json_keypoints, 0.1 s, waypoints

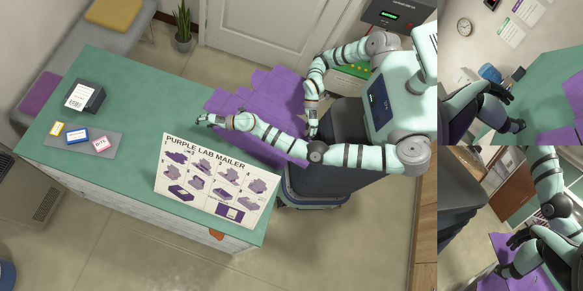R 288 18 912, 0 27 -96, 0 96 27, 40, tips 13 13 104, 18 66 105, 4 65 105. L 748 -7 923, 54 -8 -84, -83 11 -55, 40, tips 13 -13 105, 18 -66 105, 4 -66 105. Base. Camera 784 575 2101, -8 -38 -92, -100 1 8
{"right": {"points": [288.2, -14.5, 1027.0, 288.0, -10.4, 903.4, 288.1, 47.2, 919.8], "thumb": [12.6, 13.0, 104.4], "index": [17.6, 65.6, 105.1], "middle": [3.6, 65.5, 105.2]}, "left": {"points": [683.5, 1.7, 1023.2, 723.4, -3.9, 906.3, 773.5, -10.8, 939.3], "thumb": [12.8, -12.7, 104.6], "index": [17.6, -66.0, 105.4], "middle": [3.7, -65.5, 105.3]}, "base": [0.0, 0.0, 0.000]}

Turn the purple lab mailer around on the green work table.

{"right": {"points": [279.3, -0.6, 1023.7, 278.9, 3.7, 900.1, 279.2, 61.1, 916.5], "thumb": [12.7, 12.8, 104.4], "index": [17.5, 65.8, 105.1], "middle": [3.5, 65.2, 105.2]}, "left": {"points": [669.2, -21.8, 1019.3, 711.9, -30.8, 903.4, 760.9, -40.5, 938.3], "thumb": [13.0, -11.7, 104.5], "index": [17.6, -66.9, 105.4], "middle": [3.7, -65.4, 105.3]}, "base": [-0.1, 0.0, 0.000]}
